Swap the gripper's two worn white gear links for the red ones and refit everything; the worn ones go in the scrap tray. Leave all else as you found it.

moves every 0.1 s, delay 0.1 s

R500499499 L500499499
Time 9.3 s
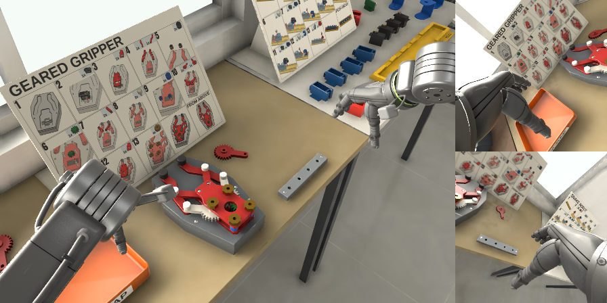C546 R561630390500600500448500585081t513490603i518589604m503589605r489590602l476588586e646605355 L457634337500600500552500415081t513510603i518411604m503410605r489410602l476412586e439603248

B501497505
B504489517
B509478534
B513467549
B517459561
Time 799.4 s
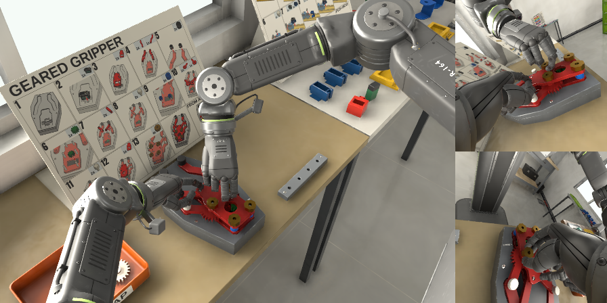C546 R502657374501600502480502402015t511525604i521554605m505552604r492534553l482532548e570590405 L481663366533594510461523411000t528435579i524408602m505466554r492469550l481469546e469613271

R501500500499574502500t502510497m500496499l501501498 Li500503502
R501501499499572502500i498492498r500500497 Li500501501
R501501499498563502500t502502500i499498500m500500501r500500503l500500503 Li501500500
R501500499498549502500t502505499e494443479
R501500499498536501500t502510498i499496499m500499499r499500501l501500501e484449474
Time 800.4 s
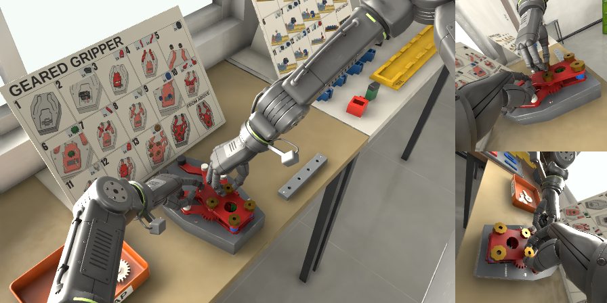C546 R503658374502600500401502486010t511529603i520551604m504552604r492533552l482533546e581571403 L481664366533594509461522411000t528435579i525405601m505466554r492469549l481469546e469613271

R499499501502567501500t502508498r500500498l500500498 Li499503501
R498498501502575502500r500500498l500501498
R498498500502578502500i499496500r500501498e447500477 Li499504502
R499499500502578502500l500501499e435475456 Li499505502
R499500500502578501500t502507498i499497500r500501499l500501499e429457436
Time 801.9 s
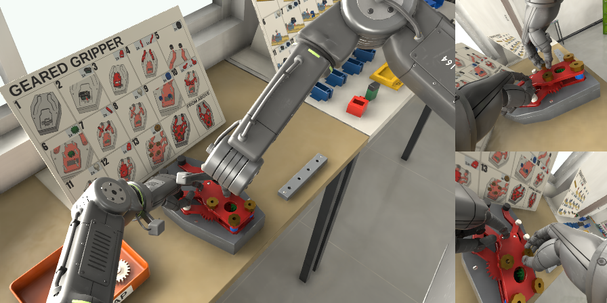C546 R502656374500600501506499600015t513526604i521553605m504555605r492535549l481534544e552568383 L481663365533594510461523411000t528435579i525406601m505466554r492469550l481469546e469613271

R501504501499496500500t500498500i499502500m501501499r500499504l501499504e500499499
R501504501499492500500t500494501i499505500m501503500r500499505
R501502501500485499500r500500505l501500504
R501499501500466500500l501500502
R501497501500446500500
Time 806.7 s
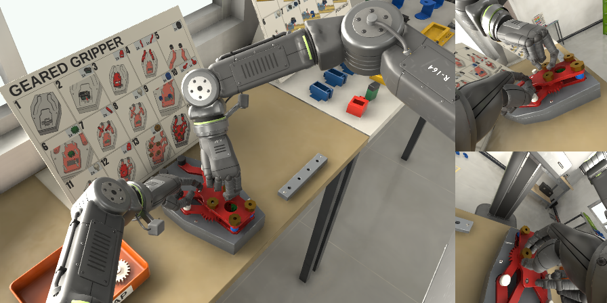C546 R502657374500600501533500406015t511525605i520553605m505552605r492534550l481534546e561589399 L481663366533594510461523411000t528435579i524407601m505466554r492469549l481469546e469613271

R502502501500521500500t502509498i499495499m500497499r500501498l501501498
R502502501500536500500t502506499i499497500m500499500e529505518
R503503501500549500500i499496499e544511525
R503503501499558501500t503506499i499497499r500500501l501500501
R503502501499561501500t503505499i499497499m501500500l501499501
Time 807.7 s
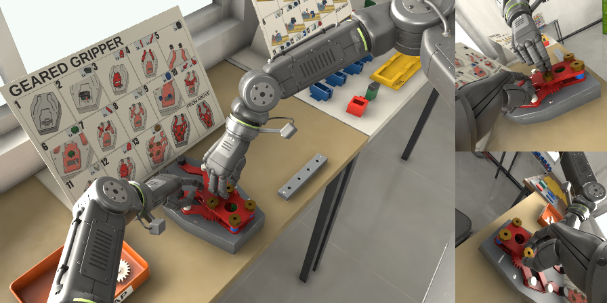C546 R502658374501600501430501429013t513527604i520553605m506552605r492534551l482534546e584585409 L481664366533594509461522411000t528435579i524405601m505466554r492469549l481469546e469613271

Rt500501500 Li499503501
Li499504501
Rr500500501 Li499505502
Li499504502
R500500500500502500500
R500500500500504500500 Li499506502
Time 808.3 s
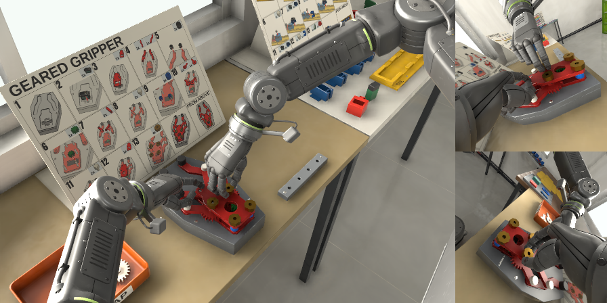C546 R502657374500600500427500431013t512526604i520552606m506552605r492534553l482534548e584585409 L481664366533594509461522411000t528435579i525405601m505466554r492469549l482469546e469613271

R500500500500509500500
R501500499500514500500e502494499 Li499506502
R501500499501523500500e503488498
R501500499501531500500l500499501
R501500499500536500500e491466487
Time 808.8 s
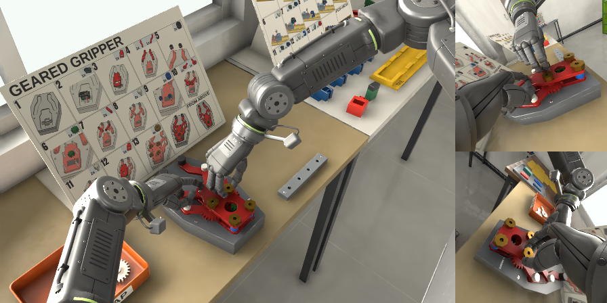C546 R502658374501600501414501449013t512527604i520552606m506552605r492534554l482533548e584580408 L481664366533594509461522411000t528435579i525406601m505466554r492469549l482469546e469613271

R501499497499538500500e495481493
R501500497499540500500e503509504 Li499505502
R500499499500544501500e503527509
R500499501501549502500 Li499506503
R499498502501542502500t500501500i500501500m500499500
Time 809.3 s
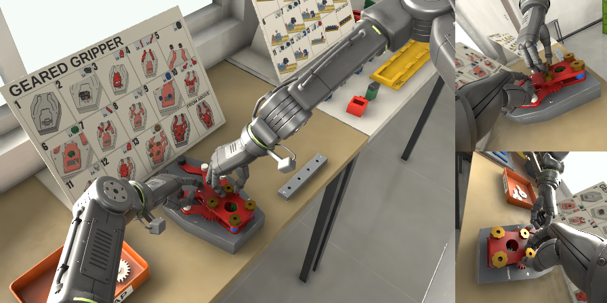C546 R503658374502600500400502503014t513526604i520552605m506553605r492534554l482533549e584581408 L481663366533594509461522411000t528435579i524407601m505466554r492469549l481469546e469613271

R499499501500528502500 Li499505502
Li500501500
Rt501504499 Li500501500
hold
Rt501505499i500498499m500497499
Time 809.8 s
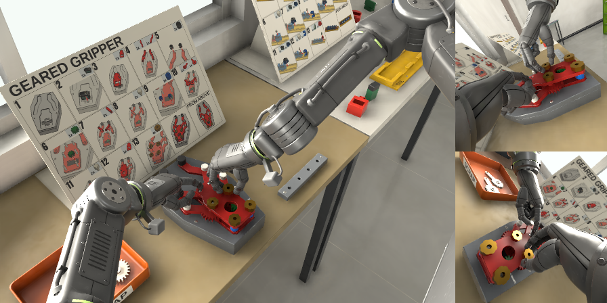C546 R502657374500600500404500528018t512523605i520553606m506554606r492534554l481533549e582583408 L481663366533594509461523411000t528435579i525407601m505466554r492469549l481469546e469613271

Rt501506499
Rt501509498i500497499m500497499r500500499l501501498
Rm500496499r500500498
R501501500500502500500t501506499r500500498
R501502500500504500500t500505499r500500498l500500498
R501502501500508500500t499504499i499499500m500498499r499501498
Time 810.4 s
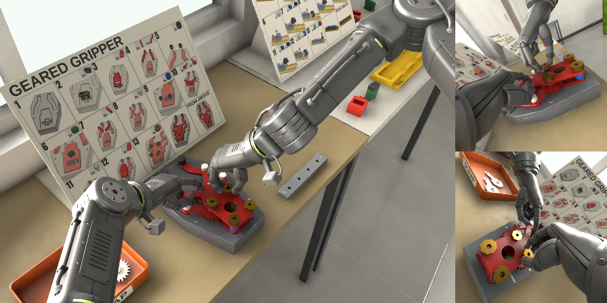C546 R502657374500600500404500529013t514526604i520551605m505552605r492534551l482534547e582583408 L481663366533594509461523411000t528435579i525407601m505466554r492469549l481469546e469613271

R501503501500513500500t499505499m500497499
R501503500500528500500i499498500e479502493
R500503500500546499500e463498485 Li499501501
R500502500500560499500t500504499m500497499r500500501e447482471
R500501499501568500500t500502499i500500499m500499499l501500501e437469456
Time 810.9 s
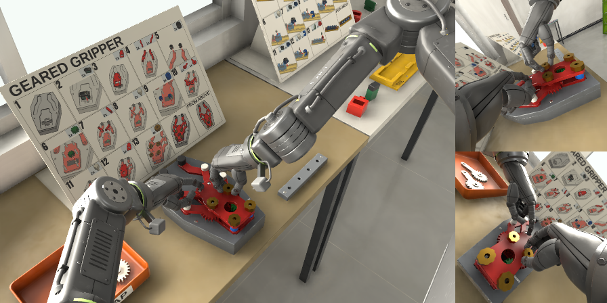C546 R502657374501600499420501560013t513527604i520552605m505552605r491535550l481533546e573582404 L481663366533594509461522411000t528435579i525406601m505466554r492469549l481469546e469613271

R501501500502571500500e436458443
R502500500502572500500i500499500m501497500r500499501l501500501e440458434
R501498500502557500500t500504499i499499500l501500501e456467444
R501498500502536501500t500509498i499496499m500495498l501500500
Rt500510498i499495499m500494498r500501498l501501498
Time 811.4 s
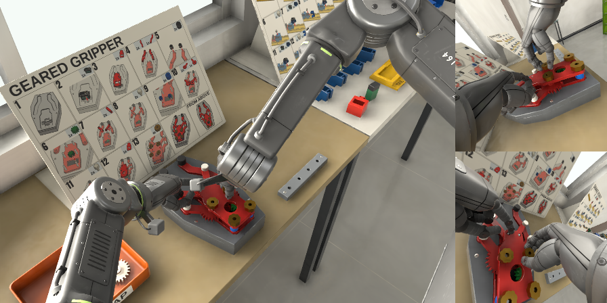C546 R502657374501600500501500600016t514525604i521553605m505555606r492534552l482533547e553568383 L480663365533594510461523411000t528435579i524406601m505466554r492469550l481469546e469613271

Rr500500498
Rt500509498i498495499r500500498l500500498
Rt500505498i498498499m500496498r500501498l500500498
Rt500504499i499498500m500497499r500501499l500500499
Rl501500501
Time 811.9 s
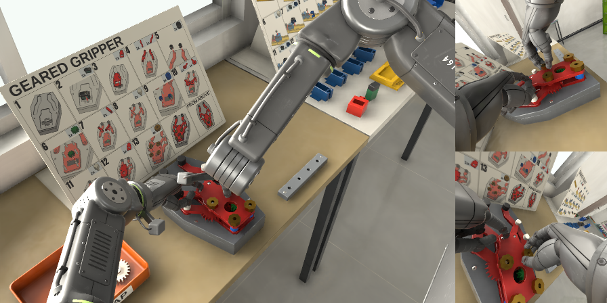C546 R502657374500600501505499600013t513527604i521552605m504553605r492535549l481534544e552568382 L481663366533594510461523411000t528435579i524406601m505466554r492469549l481469546e469613271

Rr500500501
Rt500504499i499498499
Rt500503499i498499499m501498499r500500502l501500501
Rt500504499m501498499l501500501
Rt500502500
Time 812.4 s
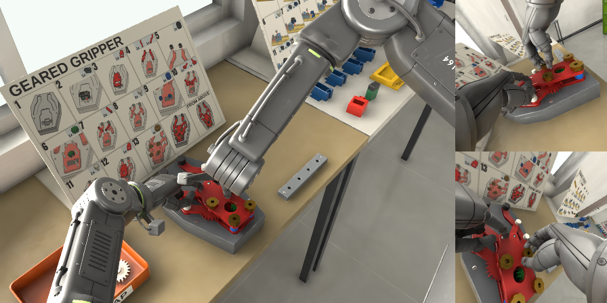C546 R502657374500600501505499600016t512525604i521554606m504553605r492535551l482534546e552568382 L481663366533594510461523411000t528435579i525406601m505466554r492469549l481469546e469613271

Rt500505499i499496499m501497499r499500501l500500501
hold
Rm500498500
Rt500505499m500497499r500500499l501500499
Rm500497500
Rt500503500l501500500
